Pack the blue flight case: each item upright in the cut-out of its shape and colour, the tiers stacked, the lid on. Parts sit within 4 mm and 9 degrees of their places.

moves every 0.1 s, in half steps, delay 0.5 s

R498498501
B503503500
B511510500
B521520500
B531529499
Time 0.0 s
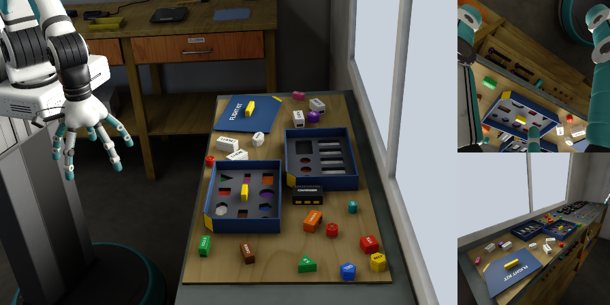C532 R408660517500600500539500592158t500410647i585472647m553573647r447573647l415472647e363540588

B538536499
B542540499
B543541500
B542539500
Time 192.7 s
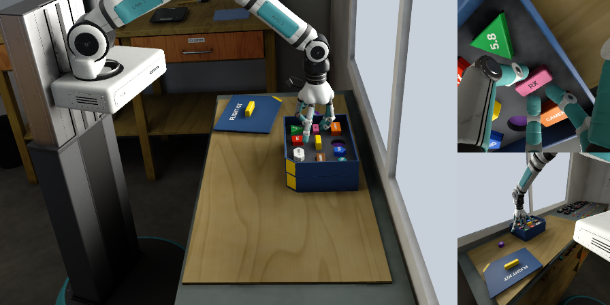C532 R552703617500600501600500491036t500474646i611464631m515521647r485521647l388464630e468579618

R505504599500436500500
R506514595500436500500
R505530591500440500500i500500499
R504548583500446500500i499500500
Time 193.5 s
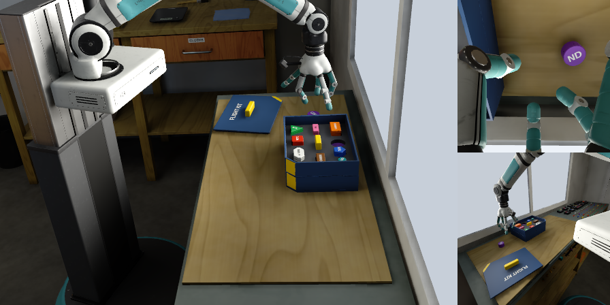C532 R555696652500600500577500564058t500463646i613463629m522530647r478530647l387463629e469583636

R497526505
hold
R497498497502500499500
hold
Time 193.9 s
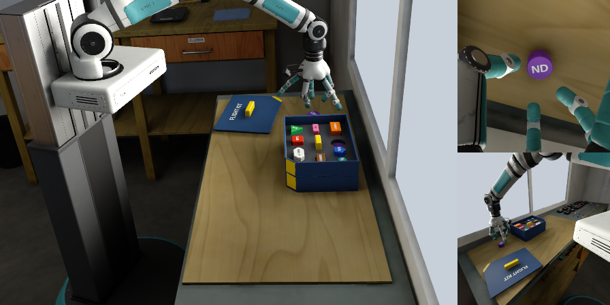C532 R556710665499600500555501583058t500463646i613463629m522530647r478530647l387463629e473595642

hold
Rt500504500m497497500r503496500l503501502
Ri488504510l514505511
Ri486504511l515505511
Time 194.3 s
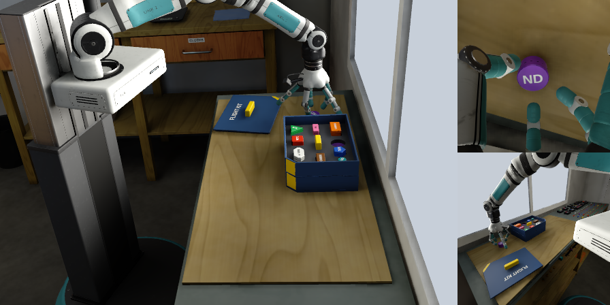C532 R556715667500600500554500584058t500463646i613463629m522530647r478530647l387463629e473597643

Ri487504510m499498500l515505510
Ri491503506l513504508
Ri493502504l511503506
Ri494502503l509503504
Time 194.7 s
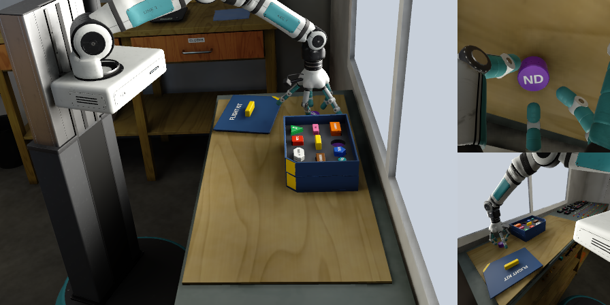C532 R556715666500600500553500585055t500465646i613463629m521529647r479529647l389464630e473597643

Ri494502503
Ri495502502l504501501
Ri495502502l505501501
Ri495502502l505501501
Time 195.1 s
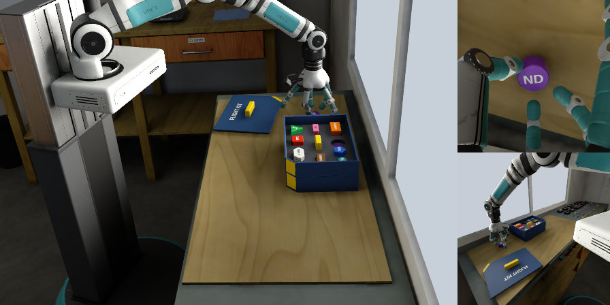C532 R556715666500600500553500585050t500467646i598468641m519526647r481526647l406470643e473597643

Ri495502501l505502501
R497500499i495501501l505502500
R499508498i495501501l505502500
R499518498i494502501l505502500
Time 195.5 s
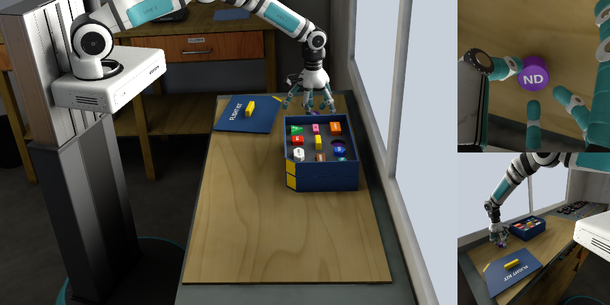C532 R556715666500600500553500585049t500467646i590471644m519526647r481526647l415472646e473597643

R499522498i494502501l505502500
R497520499i495502501l505502500
Ri495502500
R497500499i495502500
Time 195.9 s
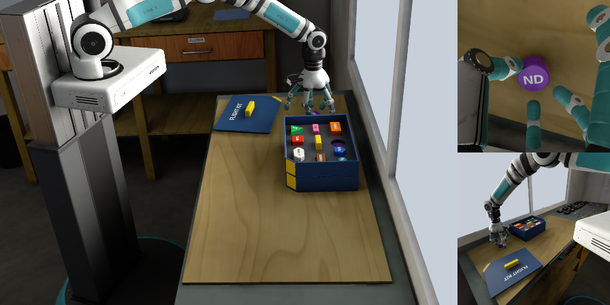C532 R556716666500600500553500585049t500467646i584473646m519526647r481526647l422475647e473598643

Ri495502500
Ri496501500
Rt500509500m495493500r505494500
hold
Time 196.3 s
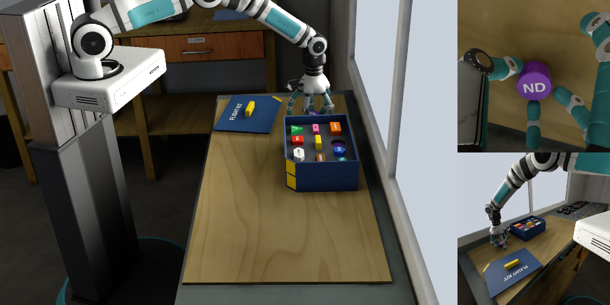C532 R556720666500600500553500585049t500467646i578475647m519526647r481526647l427477647e474601643

Rt500507500
Rt500504500m497496500r502497500
Rt500506499m495494498r503495499
Rt500508498m493492497r505493498
Rt500510497m492490495r506491497
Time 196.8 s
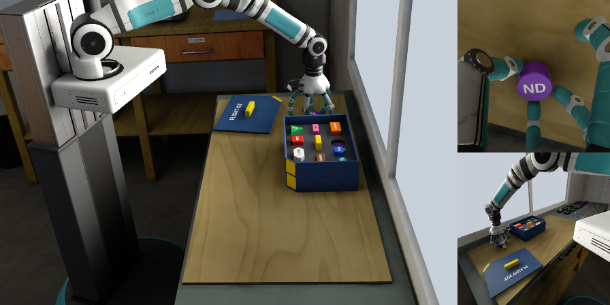C532 R556720666500600500553500585043t500471647i572477647m518524647r483524647l428477647e474601643

Rt500511495m491488494r507490495
Rt500513494m491487493r508489494
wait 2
R497482499
R497464497
R500442487500494500500
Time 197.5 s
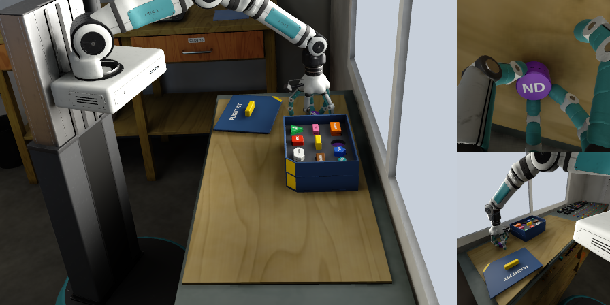C532 R556720666500600500553500585036t500474648i572477647m515521648r485521648l428477647e474601643

R501428472500488500500
R504422454500482500500
R507426439502476499500
R508436423502468499500
R508446415500464500500
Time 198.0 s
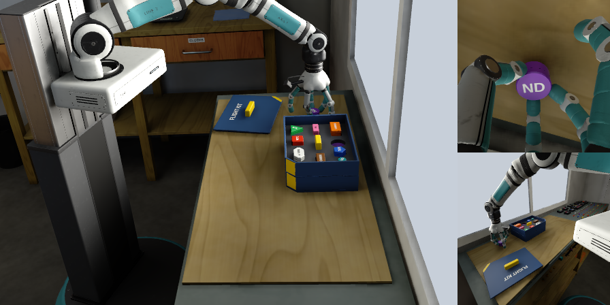C532 R556714665500600500552500585036t500474648i572477647m515521648r485521648l428477647e473596642

R508456411500462500500
R509464406502462499500
R510474404502460499500
R510482402500458500500
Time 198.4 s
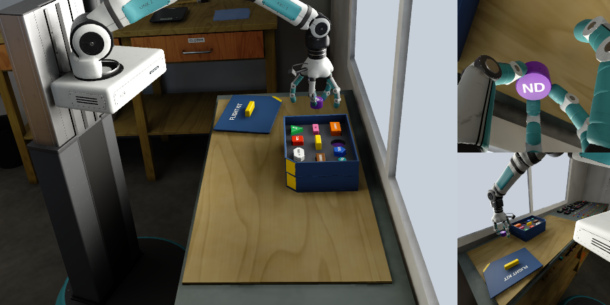C532 R558699653500600501536499593036t500474648i572477647m515521648r485521648l428477647e471585635

R510490402500458500500
R512498401500460500500
R510510404502460499500
R509518406502460499500
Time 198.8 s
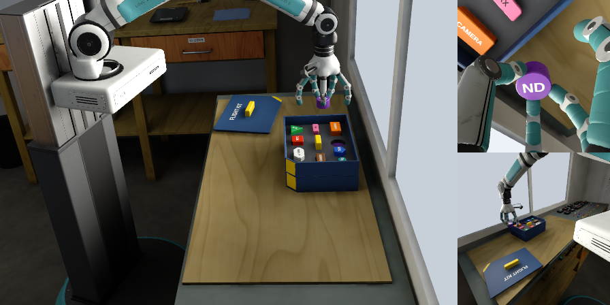C532 R561691633500600502507498600036t500474648i572477647m515521648r485521648l428477647e470582625

R509528419500466500500
R506536437500472500500
R501536460499482498500
R499528479499492498500
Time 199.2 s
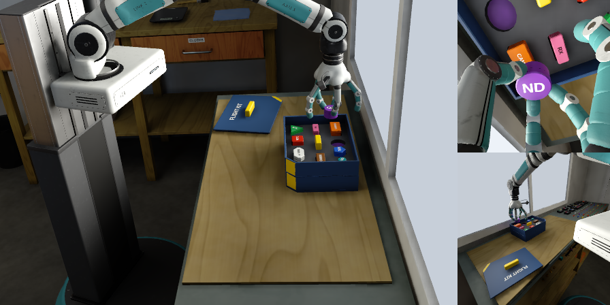C532 R564691612499600503476497597036t500474648i572477647m515521648r485521648l428477647e472585615

R497514492
hold
hold
hold
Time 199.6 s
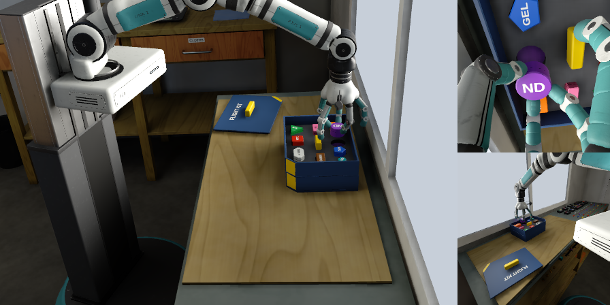C532 R566699597498600503457496590036t500474648i572476647m515521648r485520648l428477647e474593608

R498498501
hold
R496502501
R496504501
R496506501
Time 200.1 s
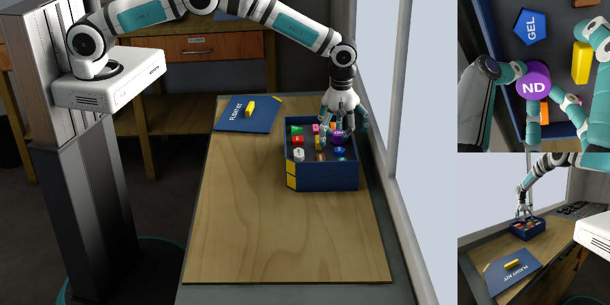C532 R566701597498600503456496590036t500474648i572476647m515521648r485520648l428477647e475595608

R497506499
R497508499
R497510499
R497510499
R497508499
hold
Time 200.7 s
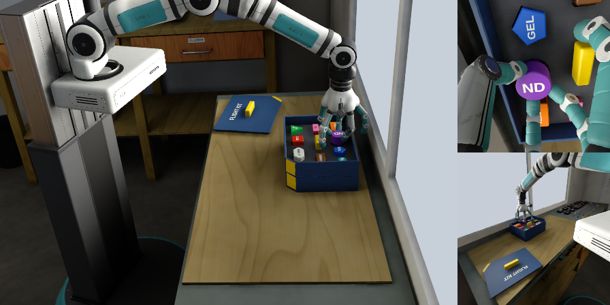C532 R566703597498600503456496590036t500474648i572476647m515521648r485520648l428477647e475596608

hold
hold
R496498501t500487499m504506500r495507499
Rt500489498m505507500r496506499
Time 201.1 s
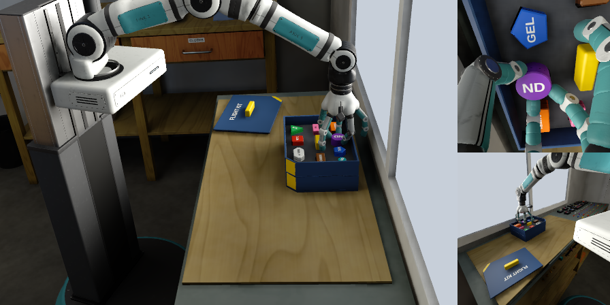C532 R566705597498600503456496590036t500474648i572476647m515521648r485520648l428477647e476597608

Rt500490497m505507500r496506499
Rt500495499r497505500
Rt500501501m500500499r499502501
Rt500503502m499498500
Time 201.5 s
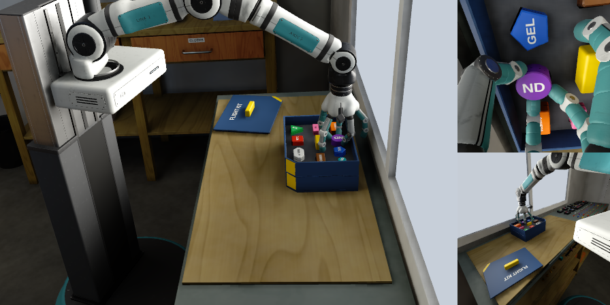C532 R566706597498600503456496590037t500472647i572476647m516521647r484520647l428477647e476597608

R497498499r500500502
Rt500502501m499498500r501499502
Rt500501500m499499500r502498502
Rt500501500
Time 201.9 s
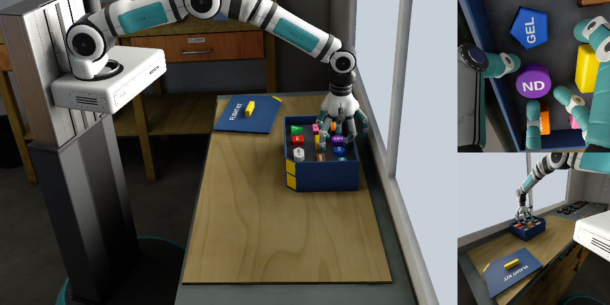C532 R566706597498600503456496590054t500462646i572476647m520528647r480526646l428477647e476597608

Rr501499500
Rr500501498
R497494499t500502499i523493494m500500499l477492495
R497480499i538488485r499501498l462487485
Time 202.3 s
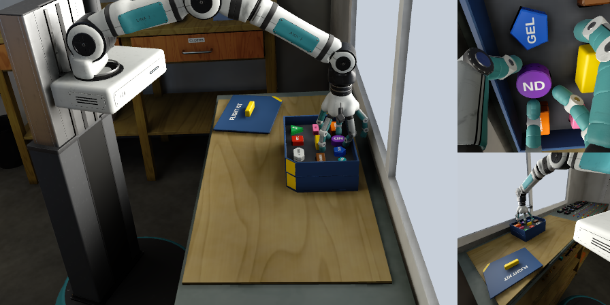C532 R566706597498600503456496590049t500466647i572476647m519526647r481526649l428477647e476597608

R493466498i532490487l468490487
R475458500i519494488l482494489
R463456502i509497493
R456470502i506498495l486494488
R461488504500498500500l493497494
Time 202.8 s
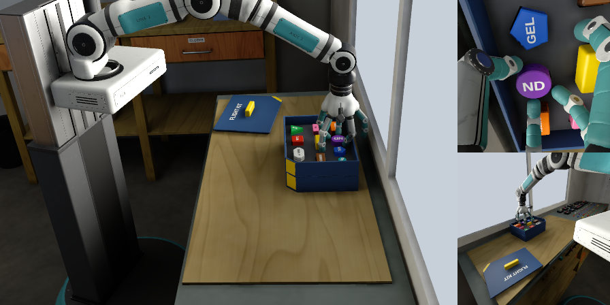C532 R566705597498600503456496590047t500467647i583473645m518525647r482525647l417473646e475597608

R469490514500496500500
R473484528500492500500i501499499
R467484547500486500500
R456488565500482500500
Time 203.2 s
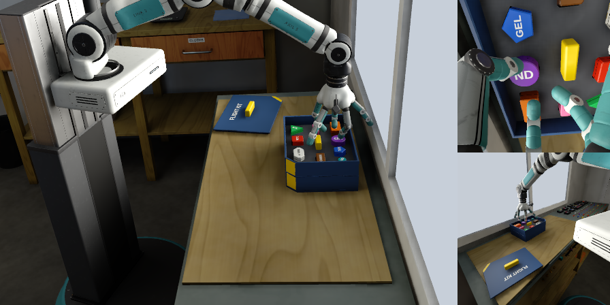C532 R560697597499600503456497590047t500468646i611464631m518525646r481525646l393465634e471585608

R446492579498478501500i501500499
R442496587498476501500
R441500589500474500500
R441502589500474500500
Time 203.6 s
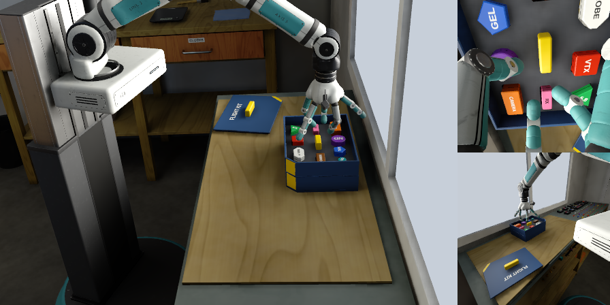C532 R554695602499600503452497587047t500468646i611464631m518525646r481525646l387463629e467577611

R439504590500474500500
R439506590500474500500
R441506589500474500500
R441508589502476499500
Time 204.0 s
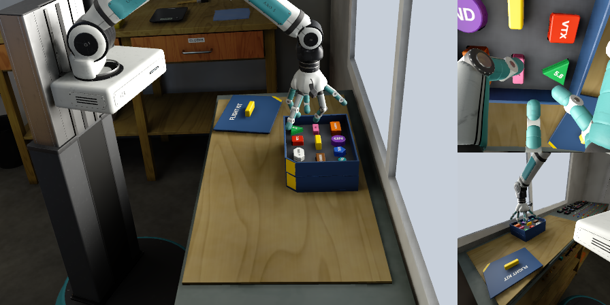C532 R542694620498600501438498578047t500468646i613463629m518525646r481525646l387463629e461568620

R441512589501476497500
R440514587499474498500
R440516587500474500500
R440520587500476500500
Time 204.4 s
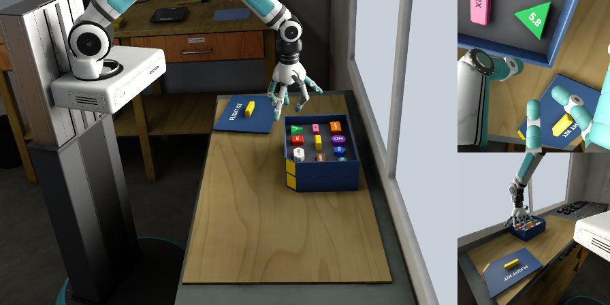C532 R530696639498600500423498564047t500468646i613463629m518525646r481526646l387463629e456563630

R442526587502476499500
R444530584502476499500
R450536573500480500500
R460538557500484500500
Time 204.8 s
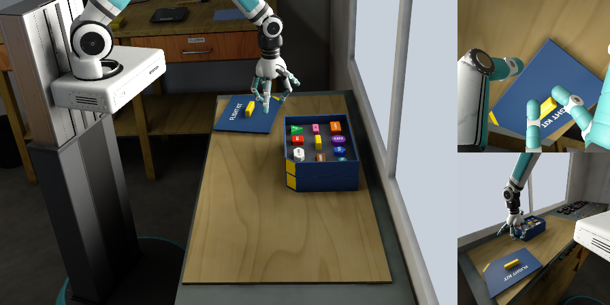C532 R517699659500600500412500548047t500468646i613463629m518525646r481526646l388463629e451560640

R474536536502490499500
R485530520502494499500
R494518506
hold
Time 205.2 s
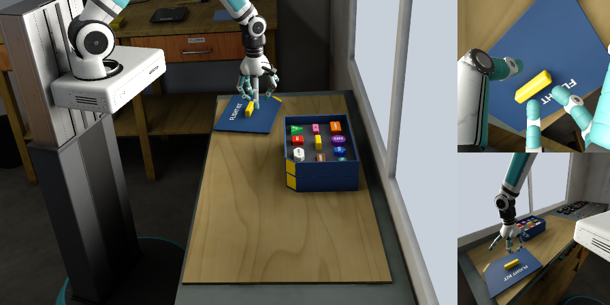C532 R505705678500600500405500532047t500468646i613463629m518525646r481526646l388463629e449563650

hold
hold
R497500499t500502500m498498500r502497500
R497504499t500504500m497497500r503496500
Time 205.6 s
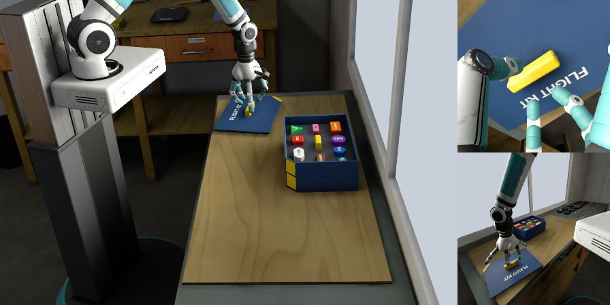C532 R501713685500600500403500525047t500468646i613463629m518525646r481526646l388463629e450567655

R498512501m497497500
R500516500t500504500m498496500r503496500
R499520498t500504500m498496500r503496500
R497520499m498496500r503496500
R497512499t500504500m497496500r503496500
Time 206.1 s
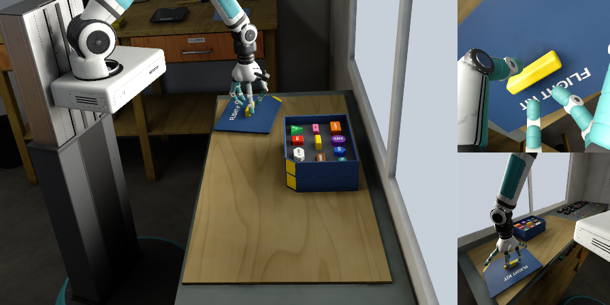C532 R501714685500600500403500525045t500469646i613463629m518525646r482525647l388463629e451567655

Rt500504500m497496500r503496500
Rm497496500r503496500
Rt500504501m497496500r503496500
Rt500504501m497496500r503496500
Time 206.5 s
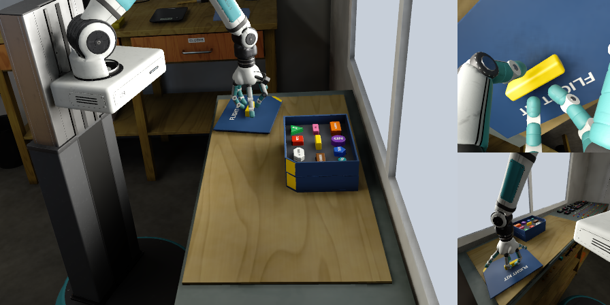C532 R501718685500600500403500525035t500474646i613463629m515520646r485520647l388463629e453570656

Rt500504500m497496500r503495500
Rt500506500m497496500r500499500
Rt500502499m499499499r501498499
Rt500511494i497501502m494492495r507491494l502501502
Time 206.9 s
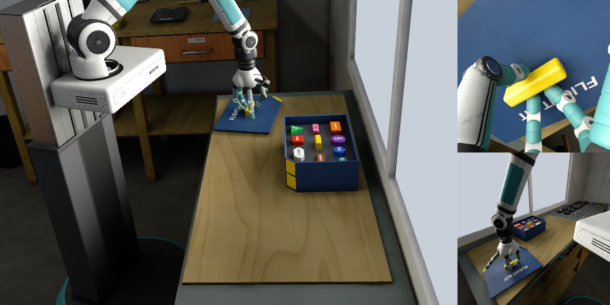C532 R501719685500600500403500525025t500478646i613463629m512516647r489516647l388463629e453570656

R497496499t500521486i494502505m489484488r513482487l505502504
R497480499t500528479i494502505m485478482r516477481l506502505
R499458496500504500500t500527480i494502505m487479483r513478483l506502505
R506434485502514499500t500527480i494502505l506502505
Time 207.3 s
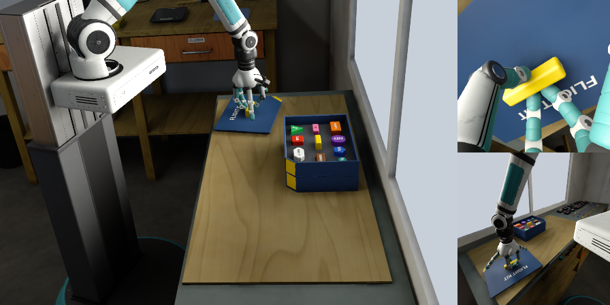C532 R501719685500600500403500525018t500482648i613463629m509513648r490514648l388463629e453570656

R513418470500526500500t500527481i494502505l506502505
R525416449500544500500i494502504m488479484l506502504
R533422434500560500500i494502504l506502504
R538436424500570500500i493502504m489479484r511478483l506502504
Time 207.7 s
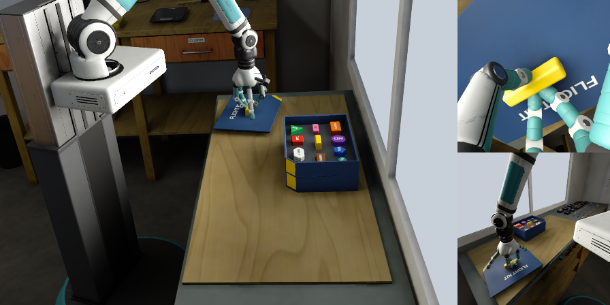C532 R501715685500600500403500526013t500484646i607465634m507512646r494512646l393465634e451568655

R541448421500574500500i493502504l507502504
R543460420500574500500i493502504r511477483l507502504
R543468419498574501500i494502503l507502504
R541474419498574501500
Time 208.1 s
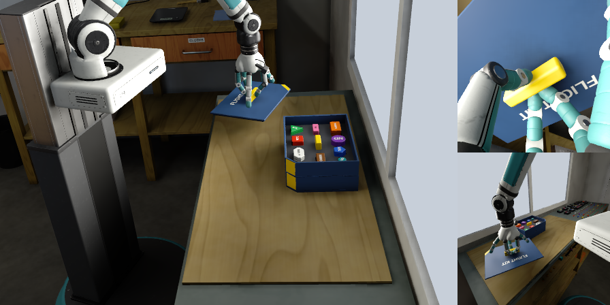C532 R506699675500600500416500555013t500484646i600468640m507512646r494512646l400467639e446558646

R541480419500574500500
R541486421499576498500
R541490419500576500500i499500501m490478484r510477483l501501500
R541494419500574500500
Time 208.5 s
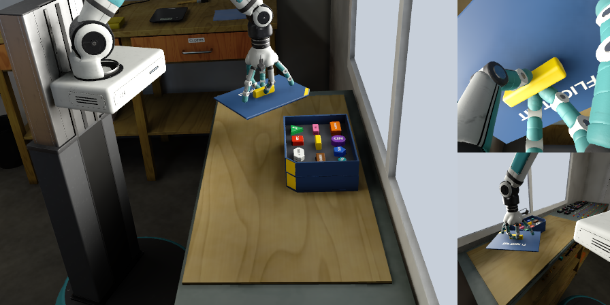C532 R516690658500600500458500591013t500484646i592470644m507512646r494512646l407470643e447555636

R541496419500574500500
R541496419497574499500
R541496419497574499500
R541494419500576500500m491478484r509476483
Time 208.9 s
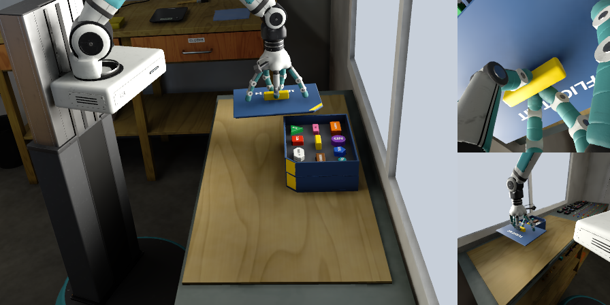C532 R526688640500600501514499599013t500484646i590471645m507512646r493512646l410470645e450557628

R541496419500576500500
R541498419500574500500
R541500421499574498500
R537500429499568498500
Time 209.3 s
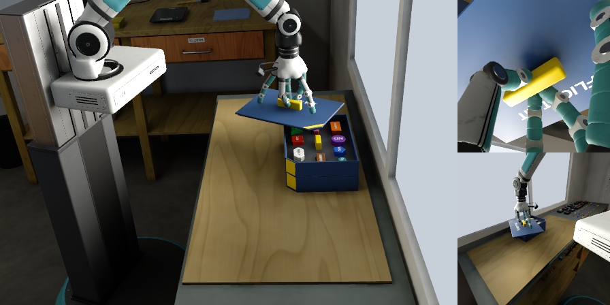C532 R535688623500600500565500576013t500484646i589471645m507512646r493512646l411471645e455561621

R531502439500558500500
R521506455500542500500
R513508468499528498500i500500499m492477485r508476484
R505502484499514498500
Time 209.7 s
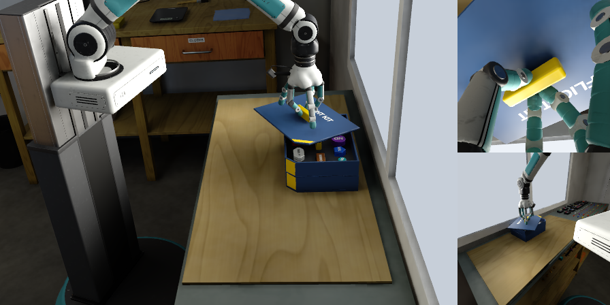C532 R545688605500600500596500529013t500484646i589471645m507511645r493511646l411471645e461568613

R500498494
hold
hold
hold
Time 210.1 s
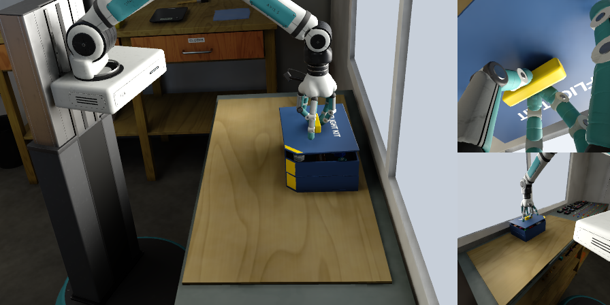C532 R550690595500600500600500495013t500484646i589471645m507511645r493511646l411471645e464573608

hold
R498502501
R498510501498500501500
R498512501i500500501m493477485r507476484
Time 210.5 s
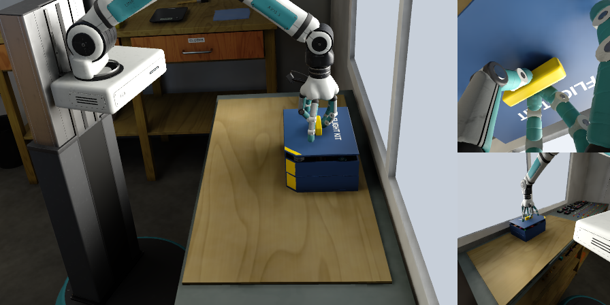C532 R551691594500600500600500494013t500484646i589471645m507511646r493511646l411471645e465574608

R498508501
R497506499
R496506499
R496506499
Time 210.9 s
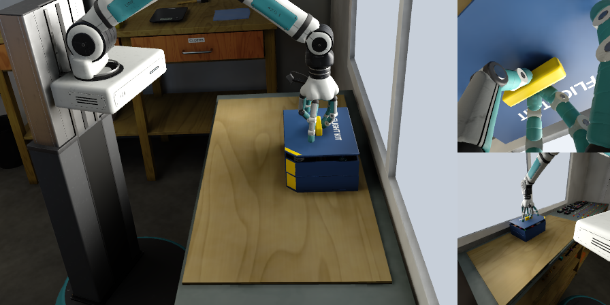C532 R551692595500600500600500494013t500484646i589471645m507511646r493511646l411471645e465575608

R497506499
R497502499t500528480i500500499m494477485r506476485
R497502499
hold
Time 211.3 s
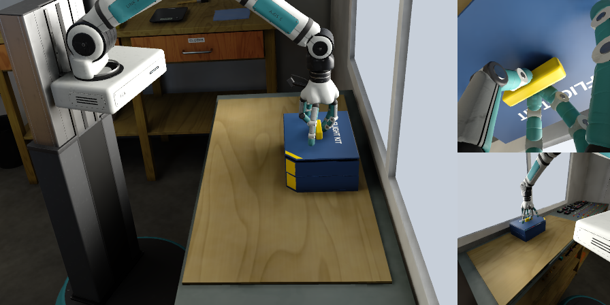C532 R551695595500600499600500494013t500484646i589471645m507511646r493511646l411471645e466576608

hold
R497496499
hold
hold
Ri500500501m495477486r505476485
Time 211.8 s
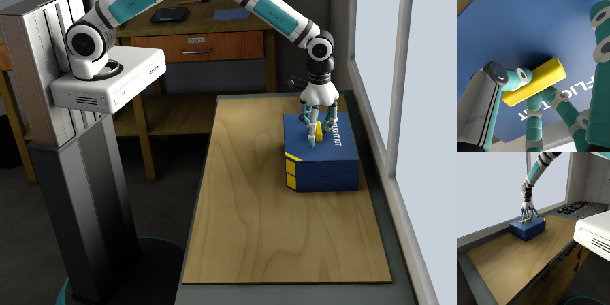C532 R551696595500600499600500494012t500484646i589471645m507511646r493511646l411471645e466577608

hold
R497496499
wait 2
Rt500527481m494478486r506477486
R497498499t500514492m497490494r504490494
Rt500499500m500499500r500499500
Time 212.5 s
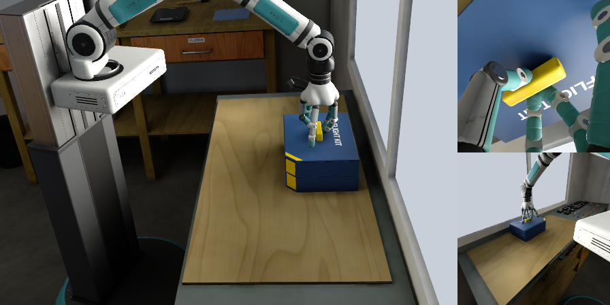C532 R551696595500600499600500494013t500484646i590471645m507511646r493511646l411471645e466577608

Rm501500500r499500500
Rm501500500r499500500
Rt500500499m501501499r499501499
Rt500500499r499501499
Rt500497499m503503499r497503499
Rm503503500r497503500
Rt500497500
Rt500499501i511497494m502503501r498503501l489497494
Rt500501501i516495490r498502501l484495491
Ri516495489l486495492
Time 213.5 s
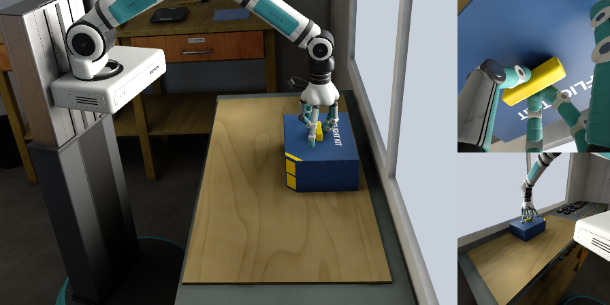C532 R551696595500600499600500494018t500480646i589471645m508513645r492513646l411471645e466577608

Rt500501500i514496489m501501501l488496491
Ri509497492l491497492
Ri507498495l492497493
hold
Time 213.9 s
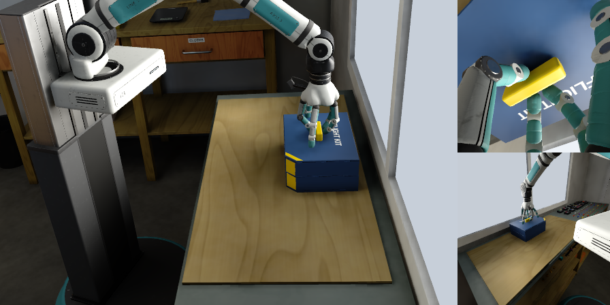C532 R551696595500600499600500494025t500477646i594469643m511516646r489516646l406470643e466577608

hold
R498498501
hold
hold
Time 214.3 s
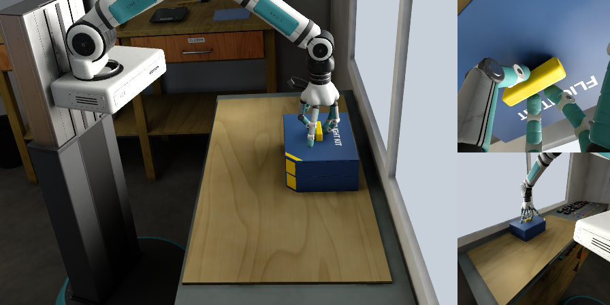C532 R551696595500600499600500494027t500479647i610464631m512518647r488517647l391465632e466577608

R497496499
R496484499t500496500m502502500r497503500
R496470499t500493500m504505500r495506500
R492448501t500490500m506508500r494508500
R485432501t500489500m507510500r493510500
